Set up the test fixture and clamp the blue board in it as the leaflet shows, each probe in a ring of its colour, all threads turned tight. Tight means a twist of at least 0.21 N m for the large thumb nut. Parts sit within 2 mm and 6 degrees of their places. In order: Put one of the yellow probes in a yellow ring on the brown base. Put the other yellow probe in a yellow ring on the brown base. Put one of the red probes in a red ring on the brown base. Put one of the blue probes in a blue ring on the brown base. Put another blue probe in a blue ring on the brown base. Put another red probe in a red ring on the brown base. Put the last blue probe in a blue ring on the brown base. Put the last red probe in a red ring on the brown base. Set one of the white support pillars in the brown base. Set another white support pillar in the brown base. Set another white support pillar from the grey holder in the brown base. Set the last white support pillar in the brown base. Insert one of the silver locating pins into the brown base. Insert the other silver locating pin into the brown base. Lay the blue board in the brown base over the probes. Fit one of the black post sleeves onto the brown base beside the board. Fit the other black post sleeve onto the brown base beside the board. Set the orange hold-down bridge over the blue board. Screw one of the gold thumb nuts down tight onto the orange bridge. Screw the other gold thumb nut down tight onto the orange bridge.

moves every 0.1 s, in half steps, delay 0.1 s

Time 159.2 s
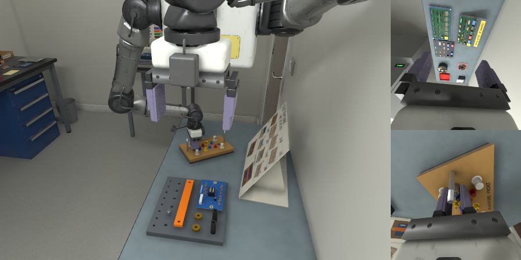C530 R497683525500600501476499597020e420614510 L499548336500600500597500477094e570498377

R494416481
R490414459e474492484
R487428432e475494466
R482450411497500501500e474496455
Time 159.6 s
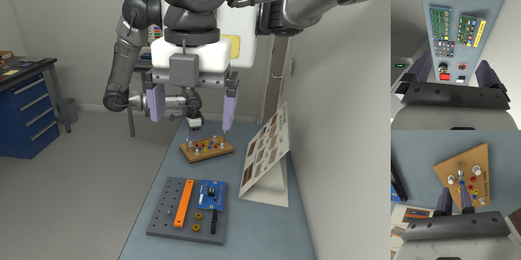C530 R496666519501600501476499597020e416612510 L499548336500600500597500477094e570498377

R477468399e474496447
R477480395e475494441
R477490395
R477496395
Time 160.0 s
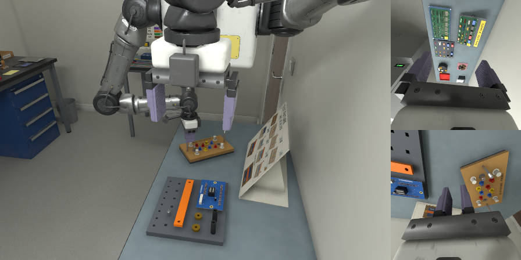C530 R491659499500600500476500597020e410611499 L499548336500600500597500477094e570498377

R477498395
R477498395
R475500394
R475500394
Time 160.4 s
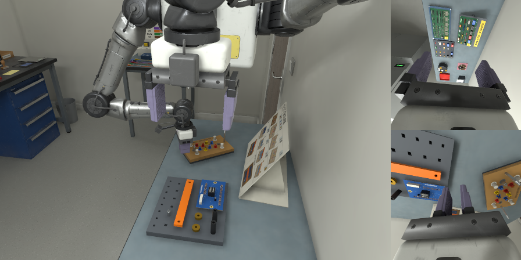C530 R487659479500600500476500597020e406608487 L499548336500600500597500477094e570498376

R477500395
R477500395
R477502395e492480439
R477504395
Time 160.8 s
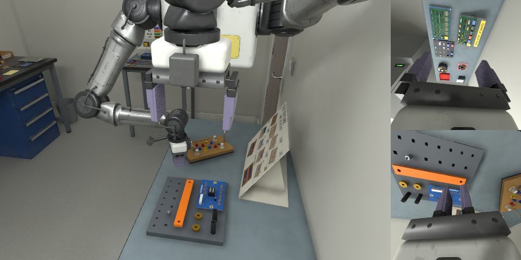C530 R482659454500600500476500597020e403605475 L499548336500600500597500477094e570498377

R478510396
R478522397
R478538405
R481552420
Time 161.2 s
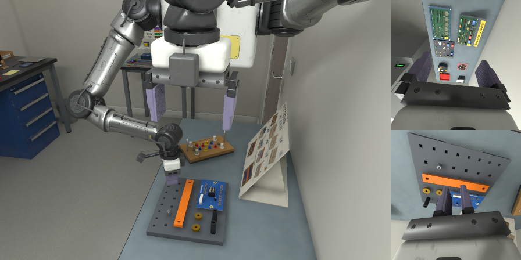C530 R477663432500600500476500597020e403601464 L499548336500600500597500477094e570498377

R489560449
R494562472
R498554492
R498540499
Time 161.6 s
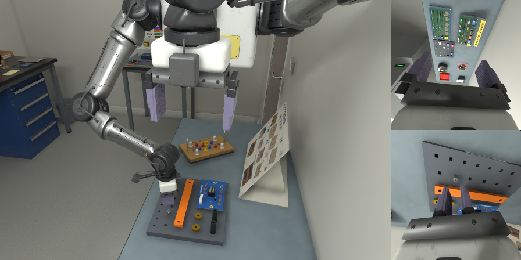C530 R475675422500600500476500597020e407602460 L499548336500600500597500477094e570498377

R500524500
R500514500
R502508501
hold
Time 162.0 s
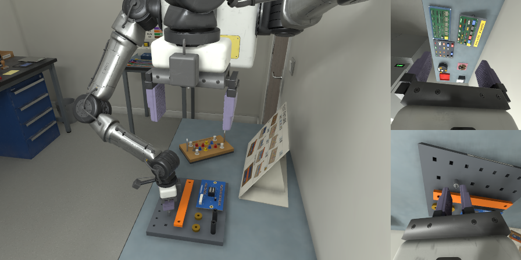C530 R475680422500600500476500597020e409603460 L499548336500600500597500477094e570498377

hold
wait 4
R498504499
R498510499
R500518500
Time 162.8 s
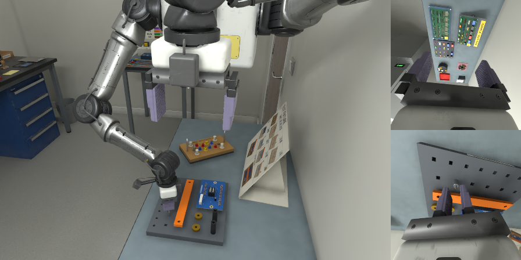C530 R475680422500600500476500597020e409604460 L499548336500600500597500477094e570498377

R500522500
R500524500
R498522499
R500518500
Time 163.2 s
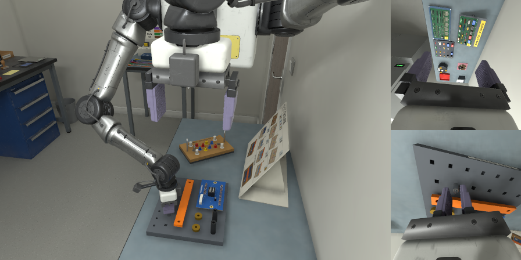C530 R475685422500600500476500597020e411605460 L499548336500600500597500477094e570498377

R500514500
R500510500
R500506500
hold
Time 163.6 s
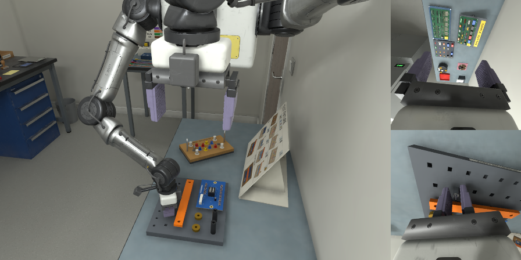C530 R475688422500600500476500597020e412605461 L499548336500600500597500477094e570498377

R500502500
hold
R500500500
hold
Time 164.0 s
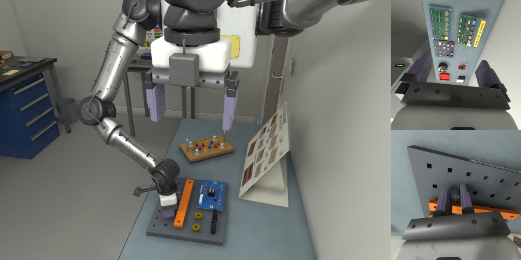C530 R475688422500600500476500597020e413606461 L499548336500600500597500477094e570498377

hold
R500500500500500500486
hold
hold
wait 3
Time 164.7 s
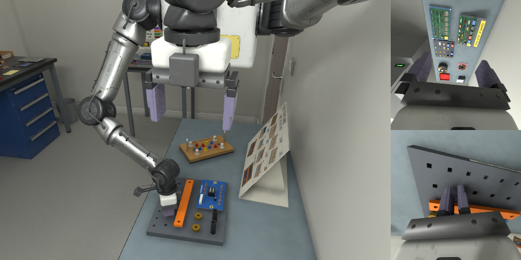C530 R475688422500600500476500597011e413606461 L499548336500600500597500477094e570498377

R500498500
R500486500500500500496
R502472501
R505456512
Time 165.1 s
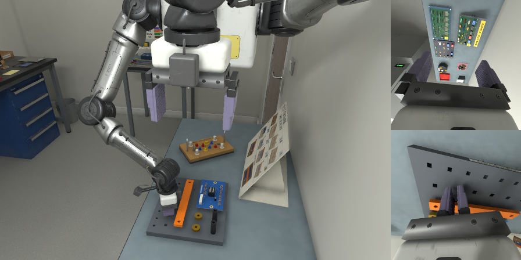C530 R475688422500600500476500597010e412605461 L499548336500600500597500477094e570498377

R513446527500498500500
R525454554500496500500
R538470581500494500500
R545486599500494500500
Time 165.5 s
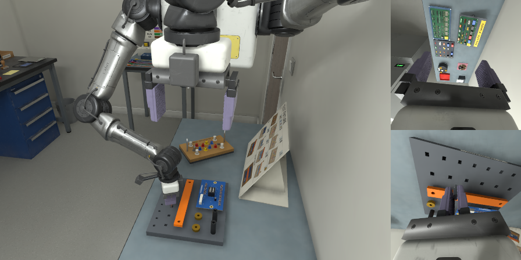C530 R477678426500600499476501597010e409604463 L499548336500600500597500477094e570498377

R546496601502494501500
R547500600502494501500
R548500598500494500500e524522536
R547500600500494500500e526520536
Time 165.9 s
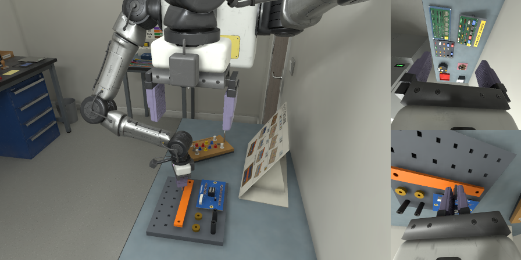C530 R487676448500600500471500596010e411609471 L499548336500600500597500477094e570498377

R547500600500494500500
R547502600500492500500
R547502600500492500500
R547500600500494500500
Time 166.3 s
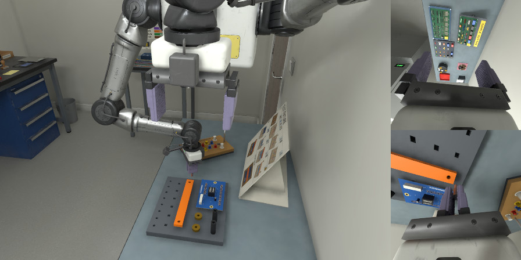C530 R497676470500600500466500594010e417613480 L499548336500600500597500477094e570498376

R545500599500494500500
R547500600500492500500
R547500600502492501500
R548500598503494499500e547514543
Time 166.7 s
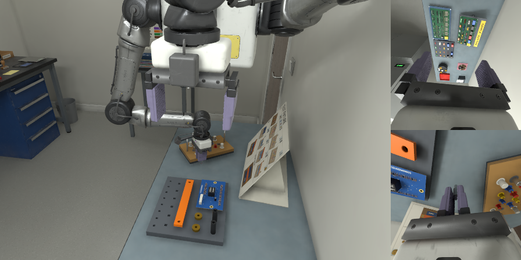C530 R506676491500600499461501592010e426617491 L499548336500600500597500477094e570498376

R545500599500494500500e547510543
R545500599500494500500
R547500600500494500500
R547500600500494500500
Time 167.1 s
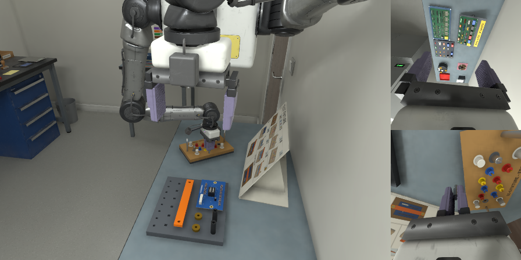C530 R516676512500600500457500590010e436619501 L499548336500600500597500477094e570498376

R545500599500494500500
R540500587
R533502570501496498500
R522512548
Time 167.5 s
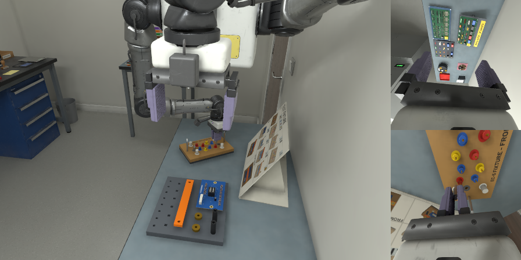C530 R525676532499600499454500589010e447619513 L499548336500600500597500477094e570498376

R514520530502498501500e523500508
R505522512
R503516504
R500510500
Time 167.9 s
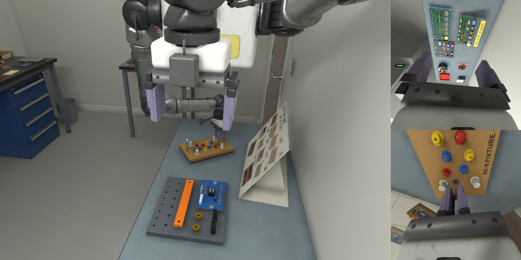C530 R529679539499600500452500588010e452619516 L499548336500600500597500477094e570498376

R500504500
hold
hold
hold
hold
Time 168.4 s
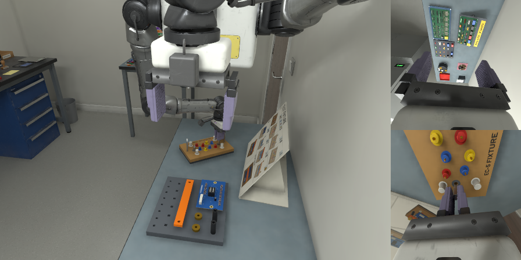C530 R528681539499600500452499588010e452619516 L499548336500600500597500477094e570498377

hold
R500502500
R497508501
R497510501
R498512499
R501510498
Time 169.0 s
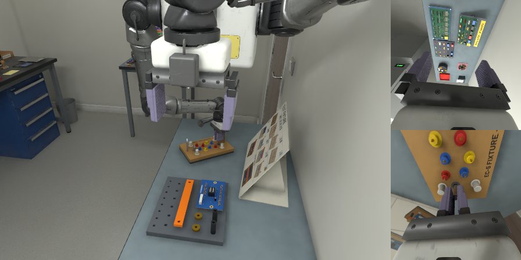C530 R528682539499600500452499588010e452619516 L499548336500600500597500477094e570498377

R502510501
R500512500
R500512500
R500510500
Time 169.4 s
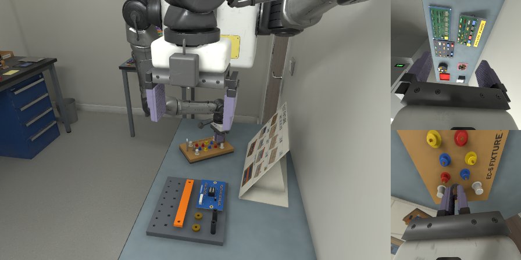C530 R528685539499600500452500588010e453619515 L499548336500600500597500477094e570498376

R500510500
R500508500
R500504500
hold
hold
R500500500
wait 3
R500500500500500500513
hold
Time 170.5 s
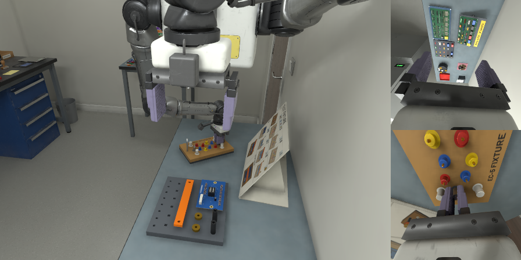C530 R528686539499600500452499588010e453619515 L499548336500600500597500477094e570498376

hold
hold
hold
hold
R500496500
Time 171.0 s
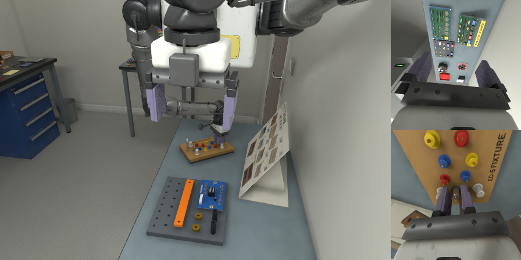C530 R528686539499600500452499588023e453619515 L499548336500600500597500477094e570498377

R500484500
R497470496498498499500
R496454486498492499500
R493450462500486500500
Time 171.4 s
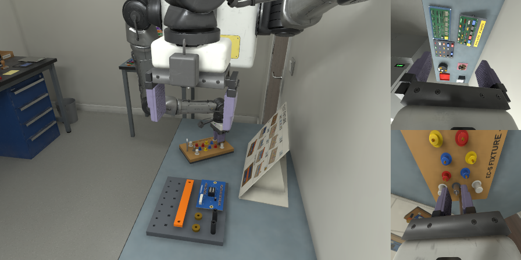C530 R528682539500600500451500587023e452619516 L499548336500600500597500477094e570498377

R492462430500480500500
R485480404500476500500
R483492391500472500500e478510414
R483498391500470500500e481506408
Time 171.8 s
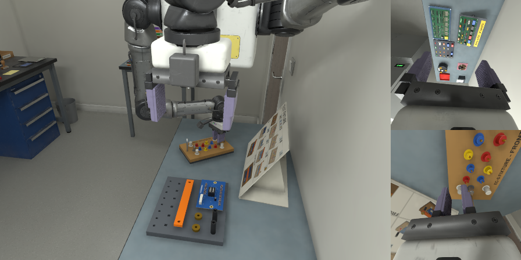C530 R526675523500600500439500579023e447620507 L499548336500600500597500477094e570498377

R486500390500468500500e483500409
R484500394500468500500e482496411
R485500392500468500500
R485500392500468500500
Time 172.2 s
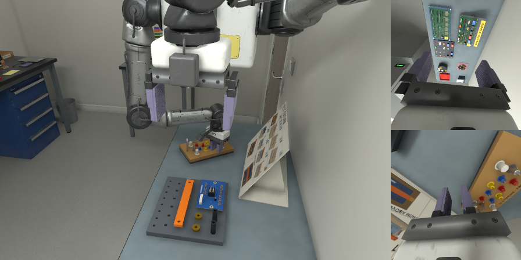C530 R523675501500600500422500563023e443621488 L499548336500600500597500477094e570498376

R483500391500468500500
R484500394500468500500
R485500392500468500500
R485500392500468500500
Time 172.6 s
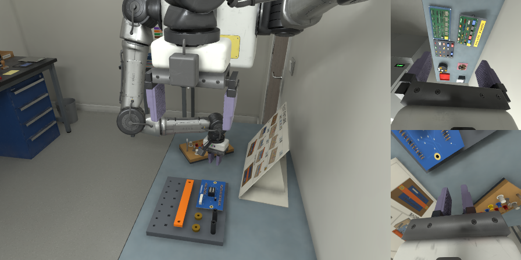C530 R519675478500600500409500542023e440617469 L499548336500600500597500477094e570498377

R483500391498470499500
R484500398498474499500
R488502412500478500500
R491508432500484500500
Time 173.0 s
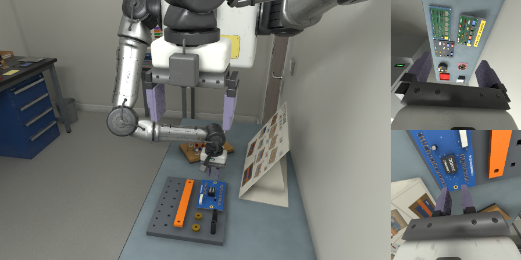C530 R516675456501600500403501523023e437611453 L499548336500600500597500477094e570498376

R494518456500490500500
R495524479500492500500
R498522492
R498514499
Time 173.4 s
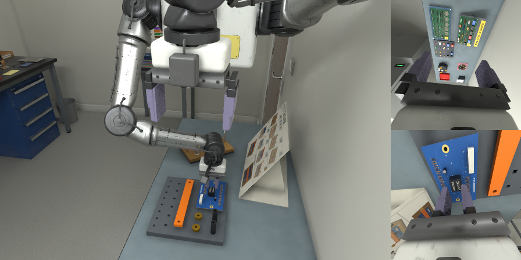C530 R515678448501600500401501515023e437608448 L499548336500600500597500477094e570498377

R500508500
R502504501
hold
hold
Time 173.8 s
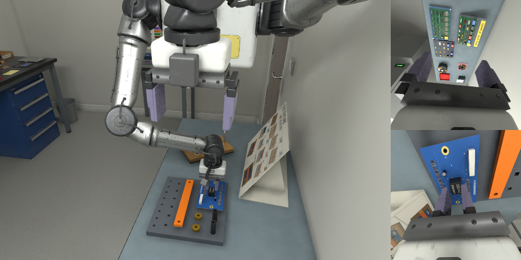C530 R515680448501600500401501515023e437608448 L499548336500600500597500477094e570498376

R500500500
hold
hold
R500500500500500500513
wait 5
